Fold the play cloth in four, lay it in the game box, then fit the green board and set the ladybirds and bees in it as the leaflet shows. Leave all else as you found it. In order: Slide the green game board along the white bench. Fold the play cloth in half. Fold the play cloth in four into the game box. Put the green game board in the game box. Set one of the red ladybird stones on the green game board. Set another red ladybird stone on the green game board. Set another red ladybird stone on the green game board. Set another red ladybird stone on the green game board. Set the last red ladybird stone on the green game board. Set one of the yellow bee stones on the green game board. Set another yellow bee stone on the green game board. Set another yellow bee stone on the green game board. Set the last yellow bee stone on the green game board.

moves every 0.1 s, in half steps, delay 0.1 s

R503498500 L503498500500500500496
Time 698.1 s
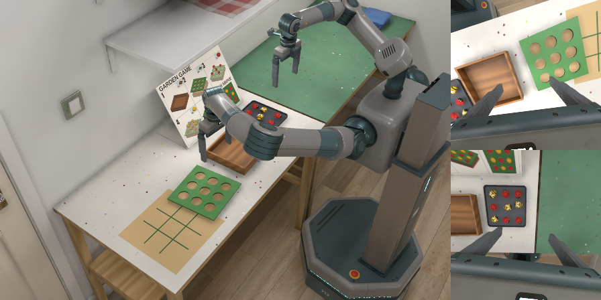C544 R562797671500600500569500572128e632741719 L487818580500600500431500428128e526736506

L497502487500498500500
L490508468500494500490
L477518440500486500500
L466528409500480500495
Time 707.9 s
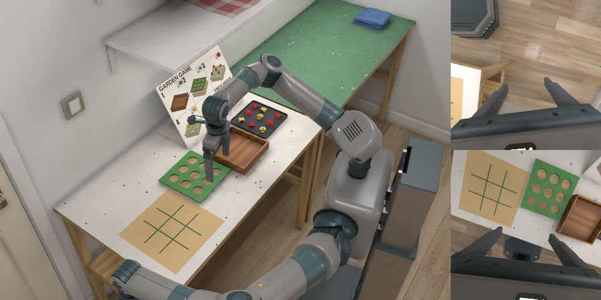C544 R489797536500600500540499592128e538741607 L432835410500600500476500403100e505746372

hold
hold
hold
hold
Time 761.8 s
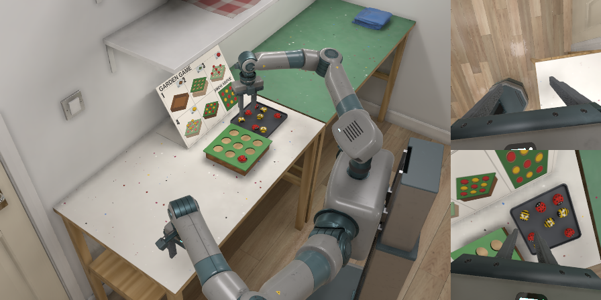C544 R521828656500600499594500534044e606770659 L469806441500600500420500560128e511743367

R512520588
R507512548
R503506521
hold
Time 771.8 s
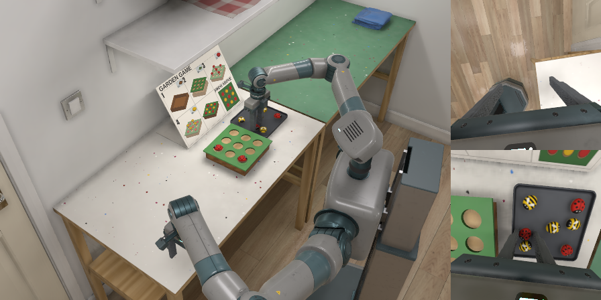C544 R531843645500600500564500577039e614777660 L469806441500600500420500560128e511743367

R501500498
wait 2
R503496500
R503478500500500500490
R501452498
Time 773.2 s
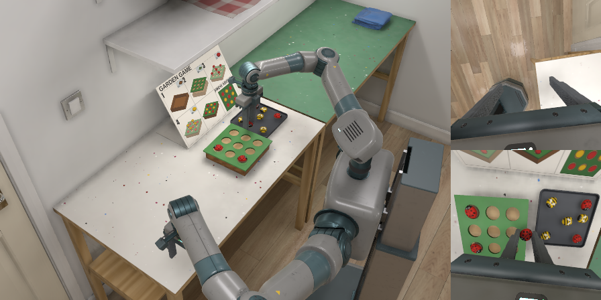C544 R518826623500600501564499577032e593765655 L469806441500600500420500560128e511742367

R449500402
R462500430
R481500461
hold
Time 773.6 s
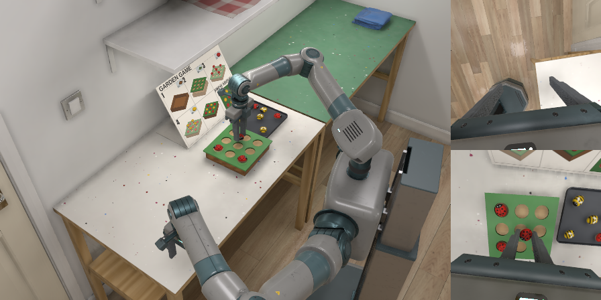C544 R510826607500600501564499577032e583763652 L469806441500600500420500560128e511743367

R501498496
hold
hold
hold
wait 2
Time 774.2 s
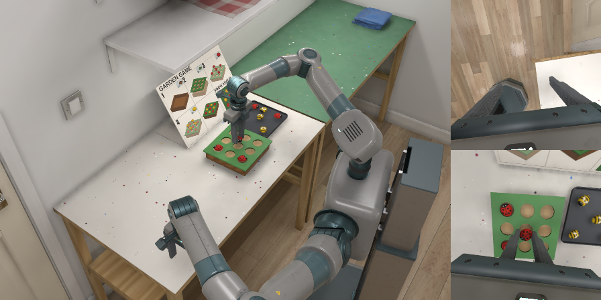C544 R509826605500600500564500577032e581763651 L469806441500600500420500560128e511743367

hold
hold
R503500503
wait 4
R501516498
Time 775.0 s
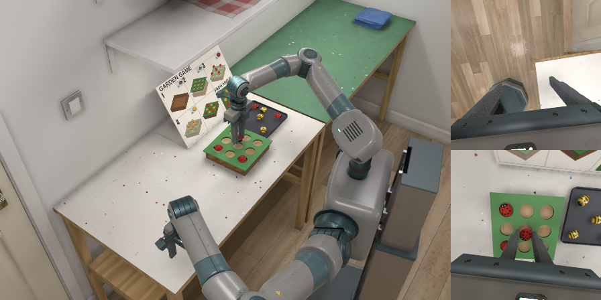C544 R509826606500600500564500577032e581763651 L469806441500600500420500560128e511743367

R500534500
R500544500
R502538501
R502522501
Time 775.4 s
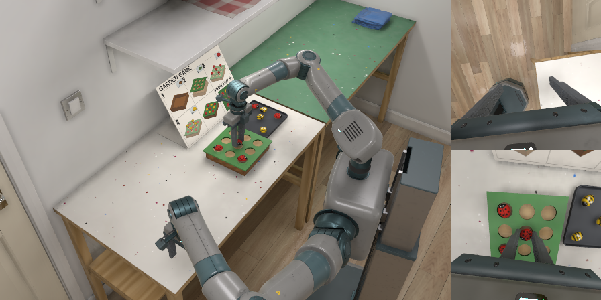C544 R509832606500600500564500577032e581766652 L469806441500600500420500560128e511743367

R503510500500500500510
R503502500500500500508
R501494498
R502472501e498482496
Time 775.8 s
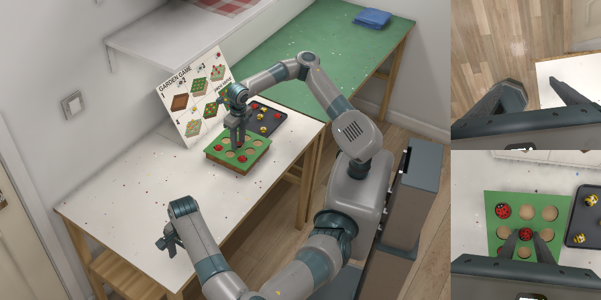C544 R509834606500600500564500577040e581767652 L469806441500600500420500560128e511743367

R508450506
R533448538500498500500
R565464575500496500500
R593484607500494500500
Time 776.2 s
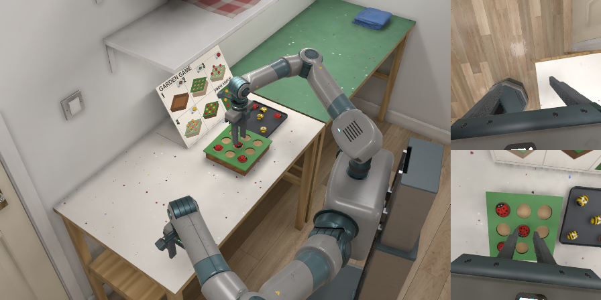C544 R512827609500600500563500577040e583764652 L468806441500600500420500560128e511742367

R605498621500494500500e637528536
R609502625500494500500e639530527
R608504624500494500500e635534519
R608504624501494498500e629534511
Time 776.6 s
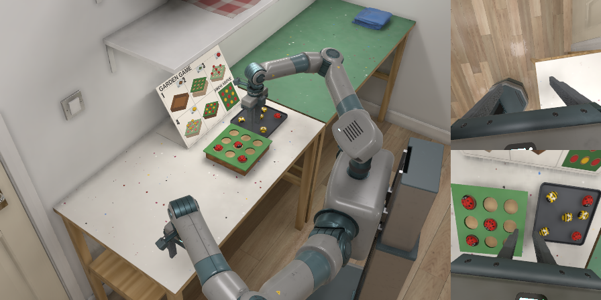C544 R531826632500600499560501580040e612770659 L469806441500600500420500560128e511743367

R608508624501494498500
R606514622501494498500
R600522614
R582524595
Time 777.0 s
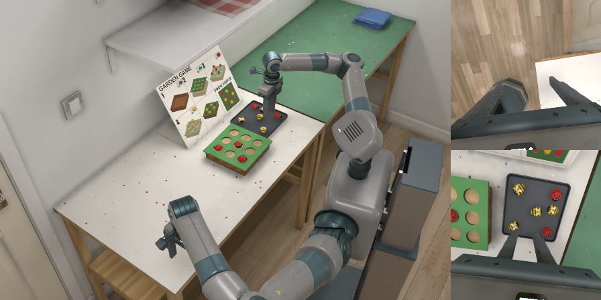C544 R549829654500600499557501582040e633777660 L469806441500600500420500560128e511743367

R561522567
R535514539
hold
hold
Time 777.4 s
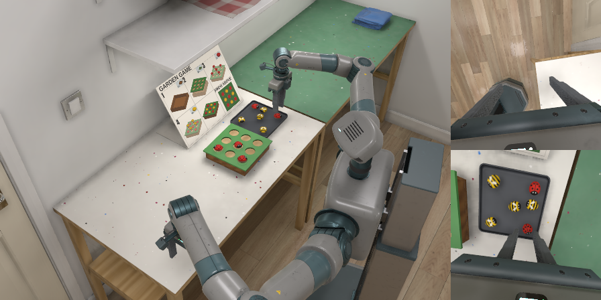C544 R557832663500600499557501582040e640780659 L469806442500600500420500560128e510743367

hold
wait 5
R500498497
hold
hold
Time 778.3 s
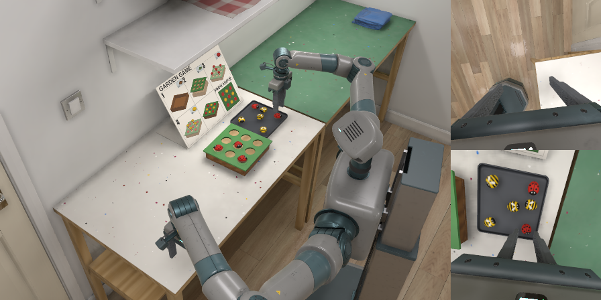C544 R556832663500600500557500582040e640780659 L469806442500600500420500560128e510743367

hold
R501514498
R501530498
R500546500
R500552500
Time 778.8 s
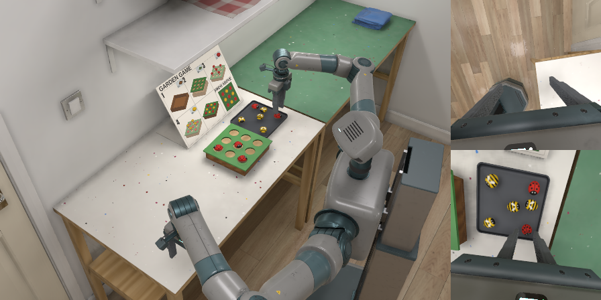C544 R556835663500600500557500582040e640781659 L469806441500600500420500560128e510743367

R500546500
R501534498
R501518498
R503506497500500500485
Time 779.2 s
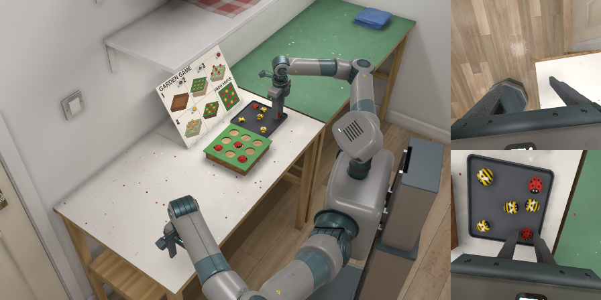C544 R556843663500600500557500582040e641782659 L469806442500600500420500560128e510743367

R501500498
hold
hold
R501494498
R501476498502500501490
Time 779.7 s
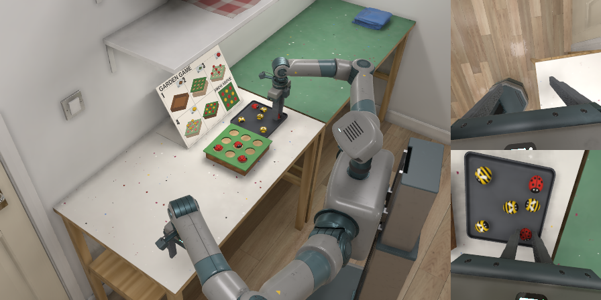C544 R556844663501600500557500582032e641782659 L469806441500600500420500560128e510743367

R500450497
R494416485e483476502
R486396467e471468504
R467412433e454462506
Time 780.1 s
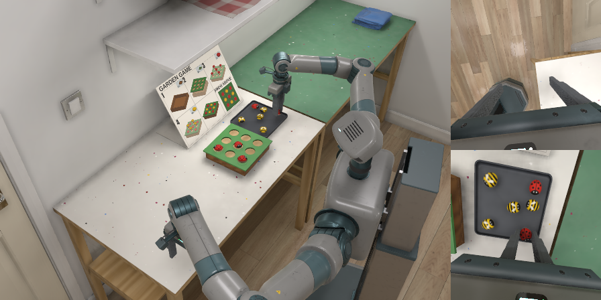C544 R556834662500600500557500582032e640781659 L469806442500600500420500560128e510743367

R451448399e437464507
R440480375
R435494365
R435498362
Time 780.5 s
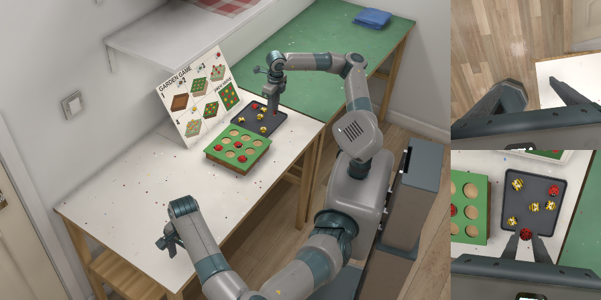C544 R546825642500600502557499582031e627773660 L469806441500600500420500560128e510742367

R435500362e398466498
R435500365e391464493
R439500373e391466487
R452502395497500500500e409474487
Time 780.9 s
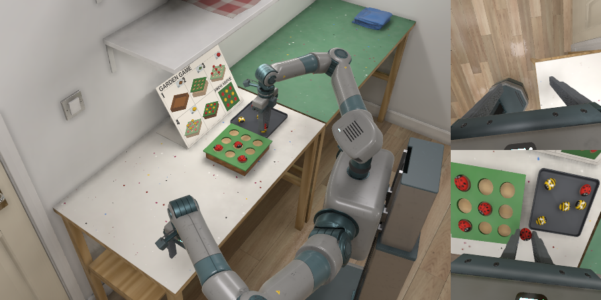C544 R536826622500600501557499582031e614769659 L469806441500600500420500560128e510742367

R465502424
R482500456
hold
hold
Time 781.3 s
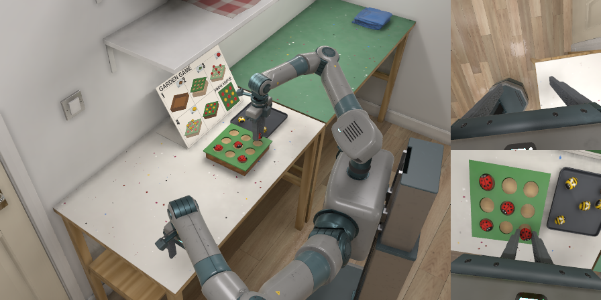C544 R530826609500600500557499582032e600765657 L469806441500600500420500560128e511743367

hold
R500498500
hold
hold
hold
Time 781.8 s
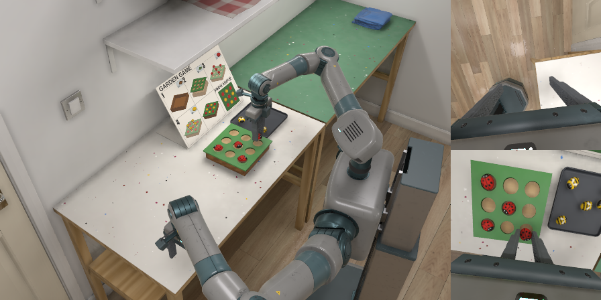C544 R530826609500600500557500582031e600765657 L469806441500600500420500560128e511743367

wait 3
R503500503
hold
hold
R503498500
hold
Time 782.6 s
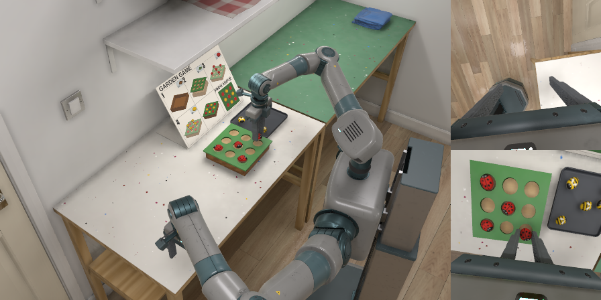C544 R530826609500600500557500582031e600765657 L469806441500600500420500560128e511743367

hold
R501516498
R501534498
R501544498
R500538500
R500522500
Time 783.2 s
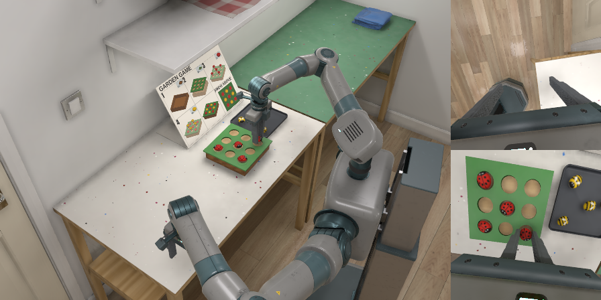C544 R530832609500600500557500582031e599768657 L469806441500600500420500560128e511743367

R503510500500500500510
R503502500500500500509
R503494500
R500472500
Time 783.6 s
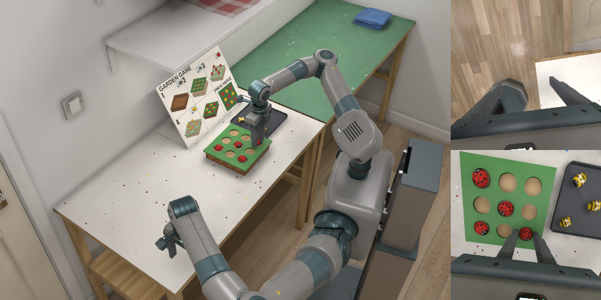C544 R530834609501600500557500582041e599769657 L469806441500600500420500560128e511743367

R501452508
R502450548e529484503
R506464593
R508482634
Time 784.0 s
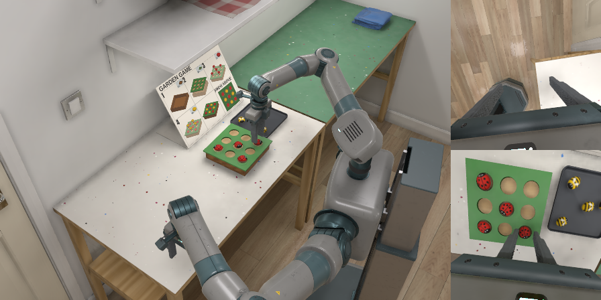C544 R530827613500600500557500582041e603767658 L469806441500600500420500560128e511743367

R508498653500500500497
R509504661
R508506663e540514505
R508506663
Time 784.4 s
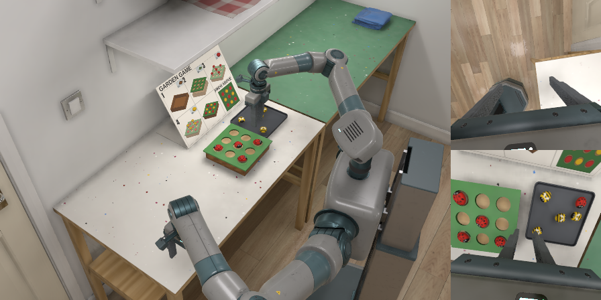C544 R530826639501600499557501582038e613771660 L469806441500600500420500560128e511743367

R509506661
R507514657
R508522650
R505526622
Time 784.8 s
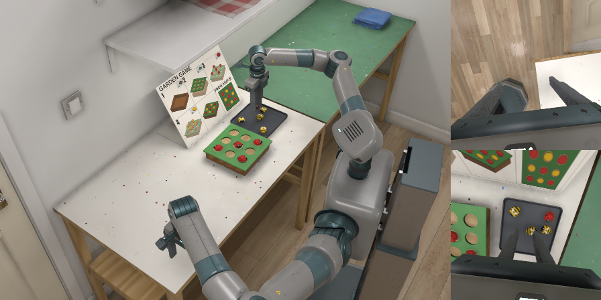C544 R531828667501600498557501582038e615773660 L469806441500600500420500560128e511743367

R504522589
R503514549
hold
R501500506
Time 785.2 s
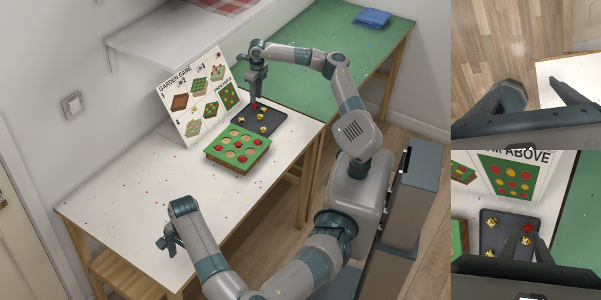C544 R532832681501600499557501582038e613774660 L469806442500600500420500560128e511743367

hold
hold
hold
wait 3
R501496496
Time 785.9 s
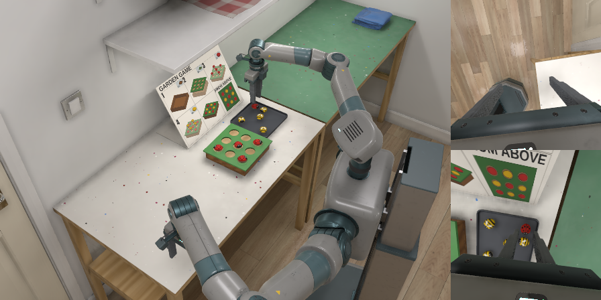C544 R532832682500600500557500582038e613774660 L469806441500600500420500560128e511743367

hold
hold
hold
R500514500
R498530499
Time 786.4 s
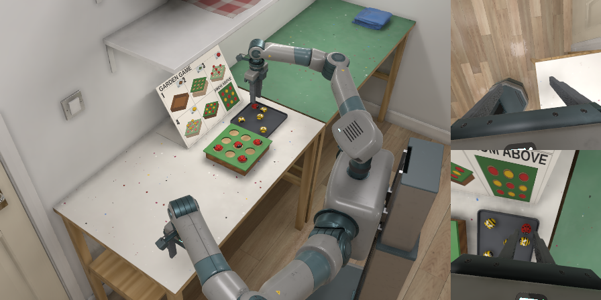C544 R532832681500600500557500582038e613774660 L469806441500600500420500560128e511743367

R498548499
R500552497e496512502
R501546498
R501534498
